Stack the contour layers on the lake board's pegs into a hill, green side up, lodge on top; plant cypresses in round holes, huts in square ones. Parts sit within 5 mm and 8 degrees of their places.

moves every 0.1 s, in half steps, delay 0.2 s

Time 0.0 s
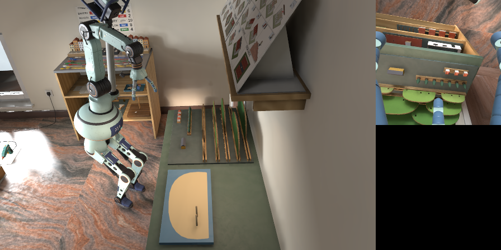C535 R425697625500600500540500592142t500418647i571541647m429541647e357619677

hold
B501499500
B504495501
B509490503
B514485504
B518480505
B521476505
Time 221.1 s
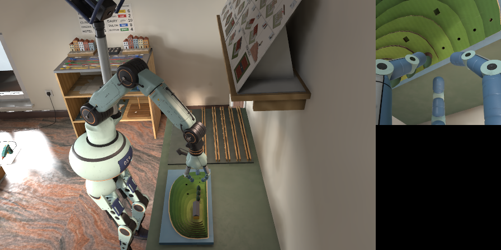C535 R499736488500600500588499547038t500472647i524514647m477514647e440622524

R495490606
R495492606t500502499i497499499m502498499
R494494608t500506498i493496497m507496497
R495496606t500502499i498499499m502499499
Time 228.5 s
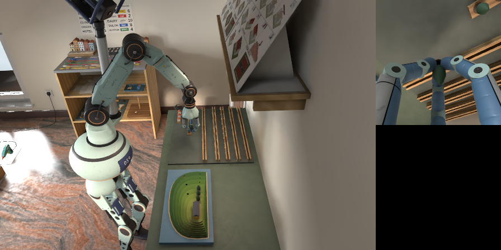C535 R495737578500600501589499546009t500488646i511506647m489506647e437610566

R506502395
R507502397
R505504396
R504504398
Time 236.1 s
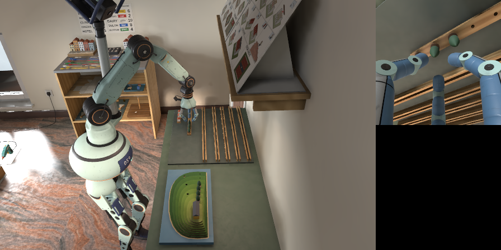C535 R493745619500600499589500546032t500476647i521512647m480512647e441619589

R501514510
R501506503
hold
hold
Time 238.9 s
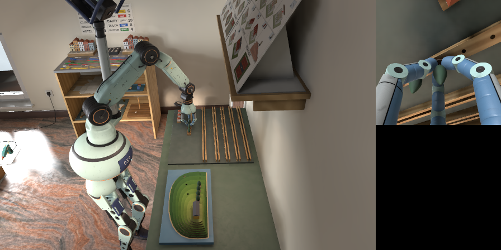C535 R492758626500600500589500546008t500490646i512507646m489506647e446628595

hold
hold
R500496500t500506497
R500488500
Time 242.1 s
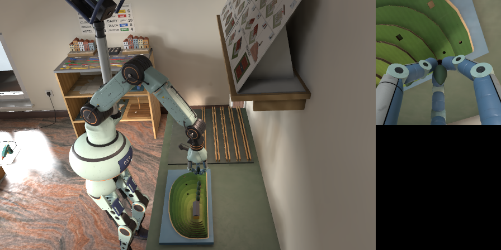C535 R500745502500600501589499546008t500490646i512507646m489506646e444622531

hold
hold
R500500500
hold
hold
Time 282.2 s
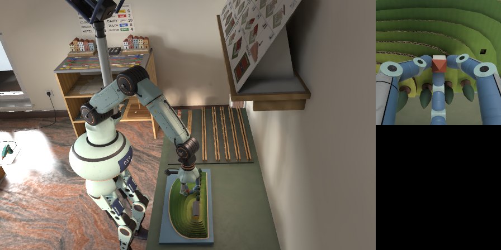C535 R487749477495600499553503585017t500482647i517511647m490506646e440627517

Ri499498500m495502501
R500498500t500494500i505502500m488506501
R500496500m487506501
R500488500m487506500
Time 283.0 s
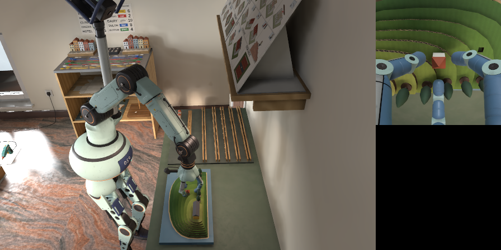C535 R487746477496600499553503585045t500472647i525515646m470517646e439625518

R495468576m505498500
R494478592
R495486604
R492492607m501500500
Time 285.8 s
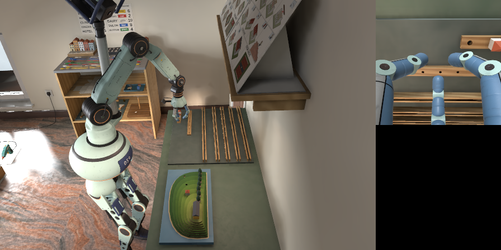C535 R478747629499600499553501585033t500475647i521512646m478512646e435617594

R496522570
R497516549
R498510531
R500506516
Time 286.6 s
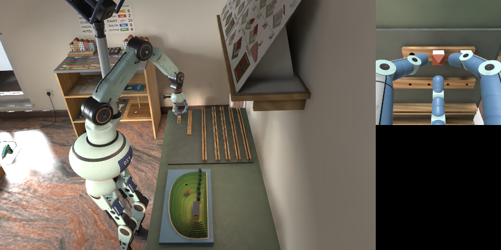C535 R477753652500600500553500585033t500475647i521512646m478512646e436627608

R501512498
R501518498501500498500
R503520499
R502518501
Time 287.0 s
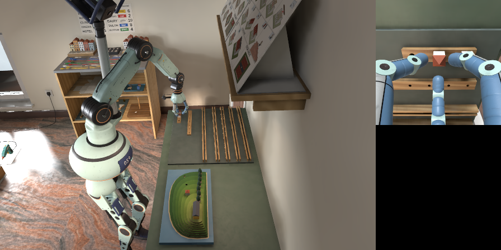C535 R477754652500600500553500585033t500475647i521512646m478512646e436628608

R500512500
R500506500
hold
R500500500
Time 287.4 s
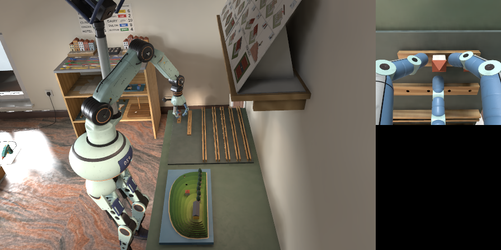C535 R477758652500600500553499585033t500475647i521512646m478512646e437630610

Rt500505500i496498500m504498500
hold
Rt500505500i496498500m504498500
Rt500505500i496498500m504498500
Rt500505500i496498500m504498500
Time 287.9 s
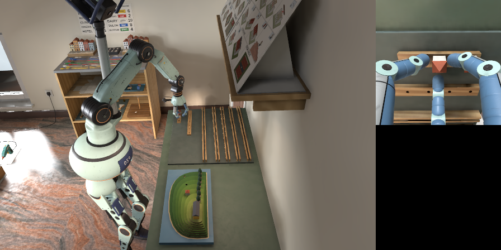C535 R477758652501600500553499585027t500479647i519511647m481511646e437630610

Rt500505500i496497500m504498500
Rt500499500i500499500m504498500
Rm504498500
Rt500499499m504497500
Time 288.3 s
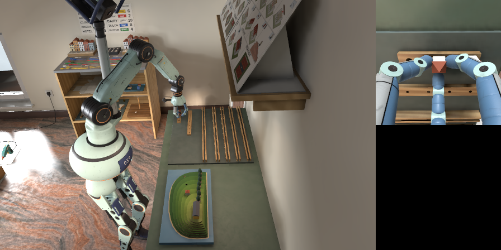C535 R477758652501600500553499585019t500483647i516510647m485509646e437630610

Ri500500499m504497500
Rm504497500
Rm505497500
Rt500503499i496497498m503498498
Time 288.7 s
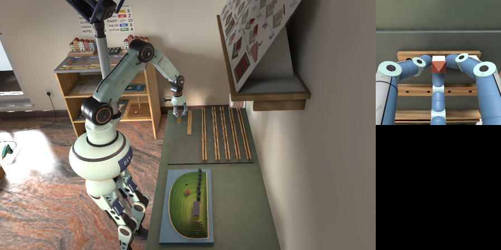C535 R477758652501600500553499585017t500482647i517510647m489506647e437630610

Rt500504498i493496497m505497496
Rt500503499i495497498m503498497
Rt500504499i495497498m503498498
Ri494496498m504498498
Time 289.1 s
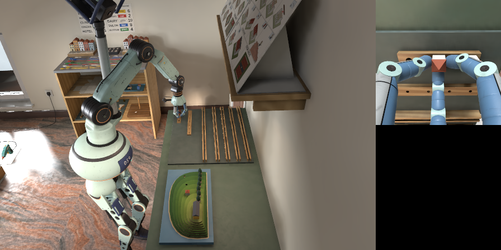C535 R477758652501600500553499585014t500483646i516509646m492505646e437630610

Rt500505498i494495497
hold
hold
R500496500
R499488497
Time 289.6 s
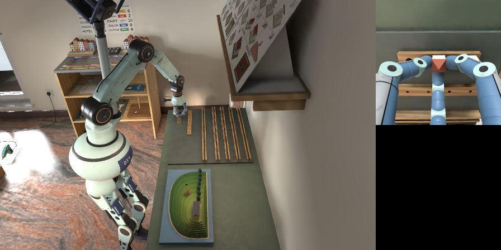C535 R477758652501600500553499585013t500483646i515509646m492504646e437630610

R500476488
R498466476
R496462451
R498462429
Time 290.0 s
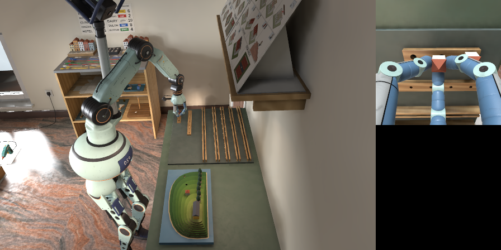C535 R477754650501600501553499585013t500483646i515509646m492504646e437628608

R499468411
R500474402t500505498i493494497
R501478401t500506497i492494496m505497497
R503482397t500507497i491493496m506497497
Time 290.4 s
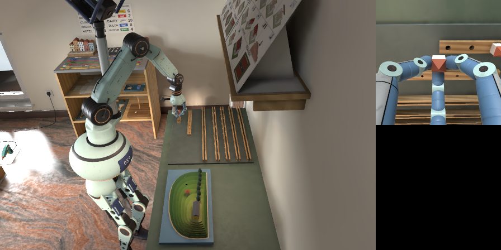C535 R477747633501600501553499585013t500483646i515509646m492504646e434618598

R504486395
R504488395i492493495
R504488395497502501500
R504490398
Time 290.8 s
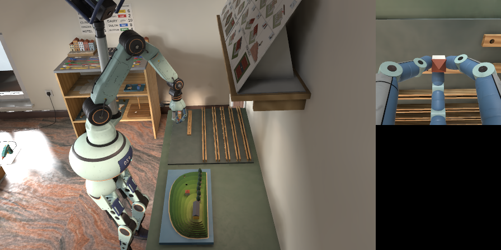C535 R477743610501600501553499585012t500484646i514509646m492504646e432611585

R504492398
R505494396
R506496395
R506496395
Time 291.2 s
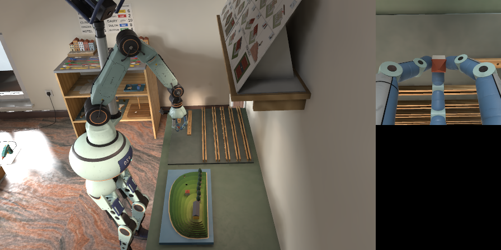C535 R478741585500600501554499584012t500484646i514509646m492504646e430606570

R506496395
R507498397
R507500397
R508500396
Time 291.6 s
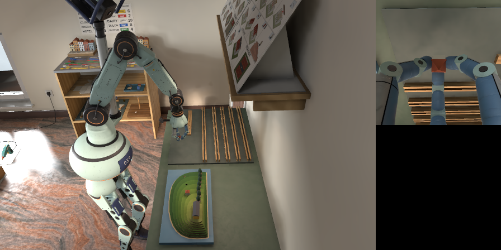C535 R479740564500600501554499584012t500484646i514509646m492504646e430605561

R509502394
R508504396
R510504397
R510506397
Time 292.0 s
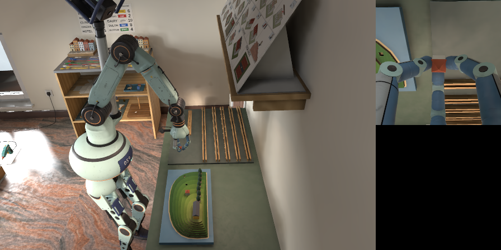C535 R480740541500600501554499584012t500484646i514509646m492504646e430606551

R511510395
R513510396497502501500
R512514400
R512516409t499507496i492492495
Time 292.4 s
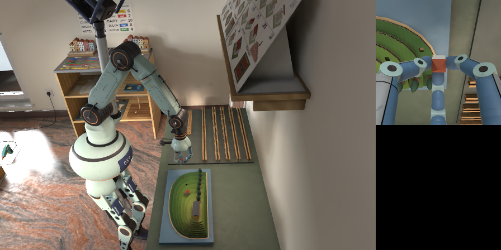C535 R482742518500600501554499584012t500484646i514509646m492504646e433609540

R514518422
R511516442
R508512463t499506497i493493496m504499498
R505508480t500505498i495494497m503499499
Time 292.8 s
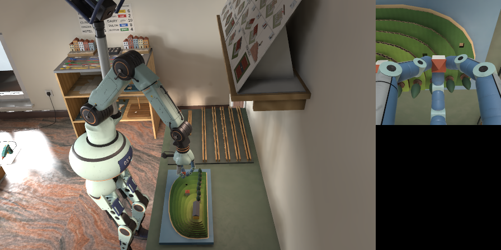C535 R484745499500600501555500584012t500484645i514509646m492504646e436615530

R503504490
hold
hold
hold
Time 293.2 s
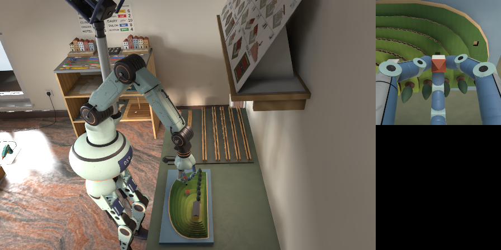C535 R485747495500600500555500584013t500483646i515509646m492504646e437618526

R500502500
R502504501499500502500
R503508499500500504500
R504508498501498505500
R504508498501500505500
R503510499500500504500
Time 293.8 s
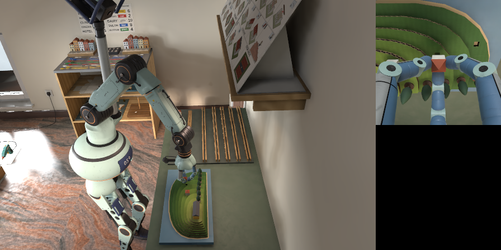C535 R486748495498600500555501584013t500483646i515509646m492504646e439619526

R503510499500500504500
R503510499
R500510500
R500510500
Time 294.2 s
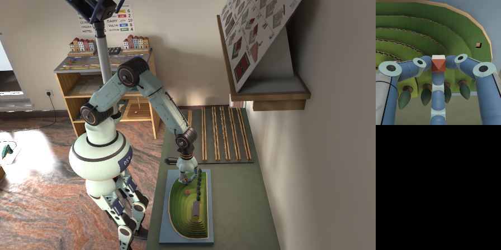C535 R486750495495600500554503584013t500483646i515509646m492504646e441622525

R500508500
R500508500
R500506500
hold
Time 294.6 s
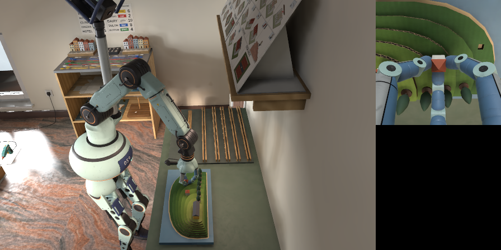C535 R486752495494600500554503584013t500483646i515509646m492504646e442623525

hold
Rt500504499i495496498m502499499
Rt500501499i498498499m501500499
Rt500499500i501500500m499501500
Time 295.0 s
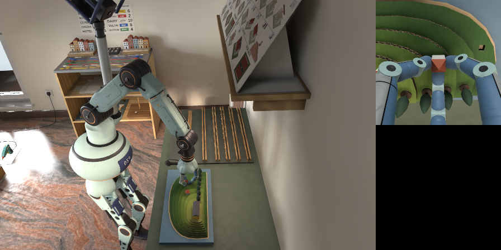C535 R486752495494600500554503584013t500483646i515509646m492504646e442623525

Rt500497500i503501500m497502500
Rt500496500i504502500m496502500
Rt500496500
Ri501501500
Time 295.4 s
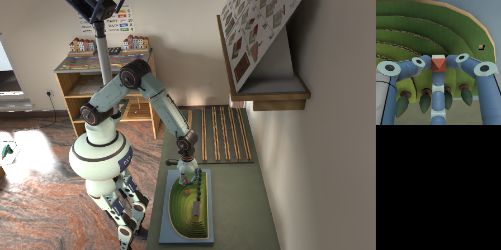C535 R486752495494600500554503584017t500481646i517510646m490505646e442623525

Rt500497500
Rt500492501i503502500m491506501
R501498498t500487501i506503500m488508501
R501492498t500485501
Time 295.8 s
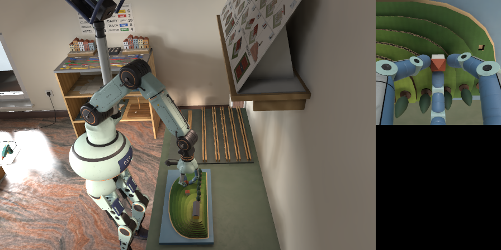C535 R486752495494600500554503584022t500479645i519511646m488507646e442623525

R500480500t500490501m493504500
R499468506t500502500
R497458521
R497456540t500505500
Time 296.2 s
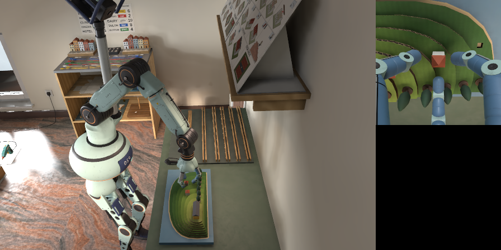C535 R486749495494600500554503584044t500465646i524514646m476514647e441622525

R498462566
R495472588
R495480604
R492488607t500504500i497498500m504498500
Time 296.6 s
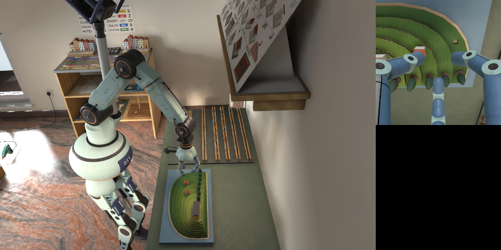C535 R486741506495600500554503584042t500471646i525514646m475514646e437615532

R493494610
R493496610503500499500t500504500m503498500
R493498610i496498499m504498499
R495500611501500498500t500499500i499500500m500499500
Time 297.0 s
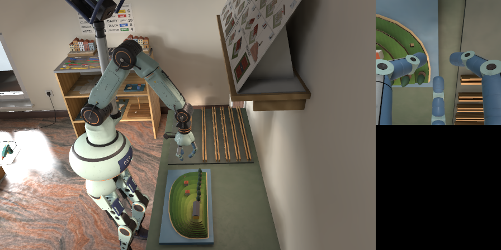C535 R485738530495600499554503584035t500474646i522513646m478513646e434609544

R495502611t500503499i496498498m504497498
R493504610503498499500t500501500i501500500m499501500
R494504608503498499500i501500501m499501501
R494506608t500499501
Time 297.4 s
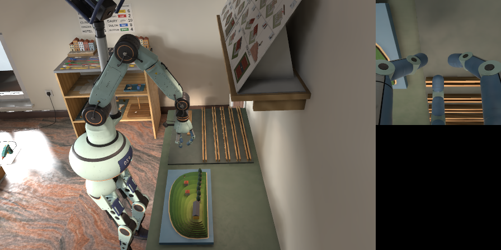C535 R483738554496600499554503584030t500476646i520511646m480511646e432607555

R493508610501500498500
R495508611
R495508611504500498500
R494508608
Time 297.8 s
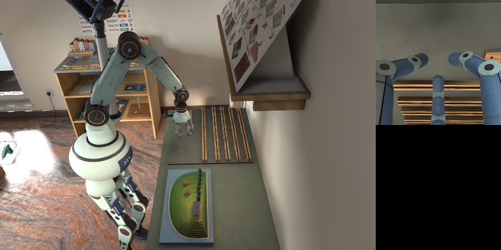C535 R482740579497600499554503584033t500475647i521512647m479512647e433607566

R494510608
R496512609501500498500
R494512608
R493512610
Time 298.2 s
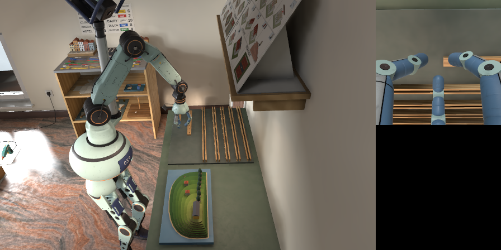C535 R481741603498600500554502584033t500475647i521512647m479512647e433610578

R494514608
R494516608503500499500
R495518606
R494520608501498498500
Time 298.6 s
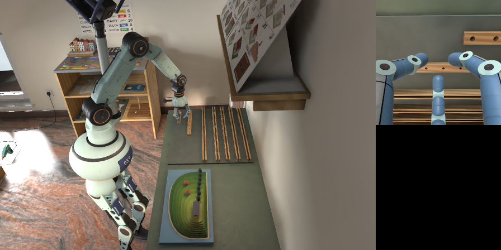C535 R479745630499600499554501584033t500475647i521512647m479512647e435617594

R495522604
R496522597503500499500
R496522581
R497520561
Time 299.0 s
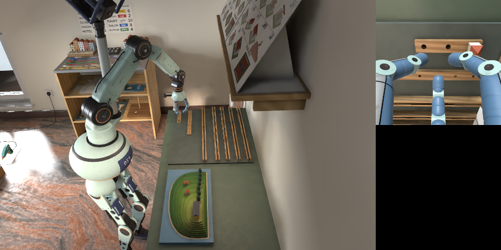C535 R478749650499600499553501585033t500475647i521512647m479512647e435624605

R497514540
R498508522
R499504509
hold
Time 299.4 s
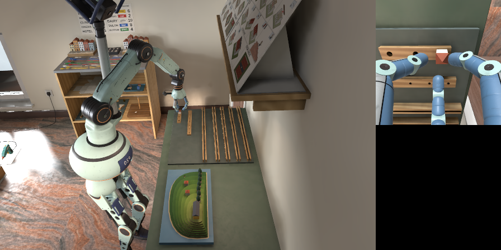C535 R478753663499600500553501585033t500475647i521512647m479512647e435632614

hold
hold
R502506501
R502512501499500497500
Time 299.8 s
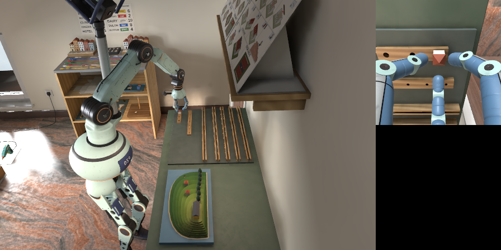C535 R478753663499600500553500585033t500475647i521512647m479512647e435632614

R502518501
R500520500
R501518498
R500514500
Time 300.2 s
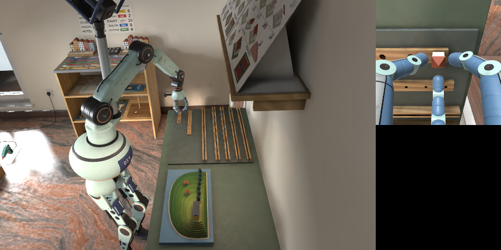C535 R478756663500600500553500585033t500475647i521512647m479512647e436633615

hold
R500502500
Rt500505500i495497500m505497500
hold
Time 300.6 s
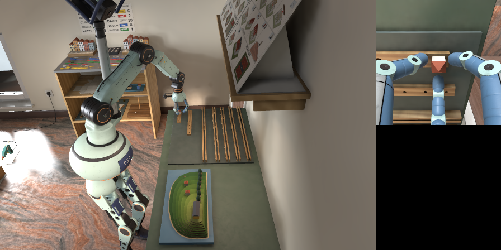C535 R478758663500600500553500585033t500475647i521512647m479512647e437635615

Rt500505500i495497500m505497500
Rt500505500i495497500m505497500
Rt500505500i495497500m505497500
Rt500501500i499500500m505497500
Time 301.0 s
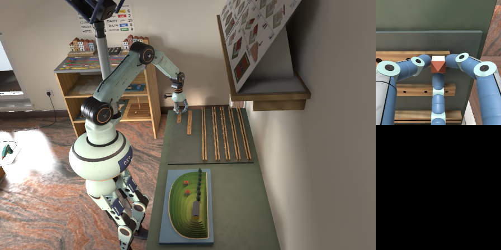C535 R478758663500600500553500585021t500481647i516509647m484509647e437635615

Rm505497500
Rm505497499
Ri499499499m506497500
Rt500502499i497497498m502499499
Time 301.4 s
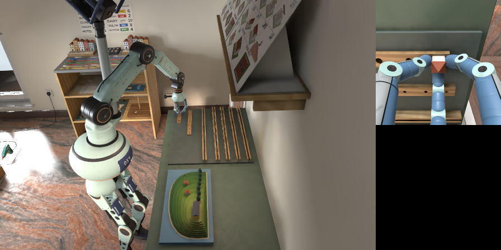C535 R478758663500600500553500585017t500482647i516510648m489506647e437635615

Rt500506498i492495497m505497497
Rt500508497i489493495m508495494
Rt500507497i492495496m506496496
hold
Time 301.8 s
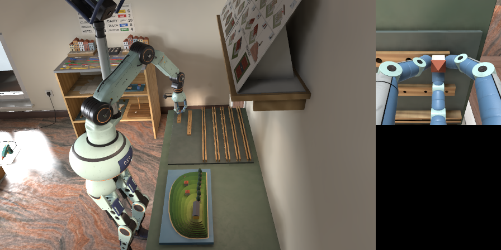C535 R478758663500600500553500585014t500483647i515509647m491505647e437635615

Rm505497497
Ri493494496
hold
hold
R500494500
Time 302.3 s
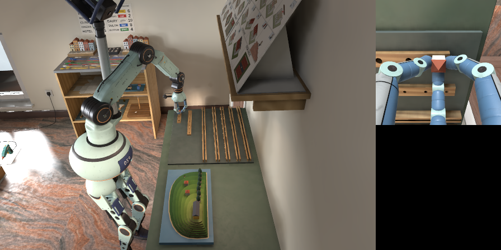C535 R478758663500600500553500585013t500483647i514509647m492505646e437635615

R499488497
R498476487
R497466473
R497462450
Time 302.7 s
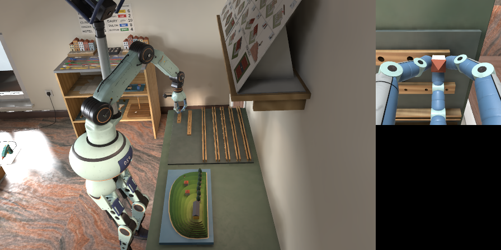C535 R478756662500600500553500585012t500483646i514509647m492504646e436634615

R495462425i494493497m505498498
R497468407
R499476400
R500482393t500507497i491492495m506497496
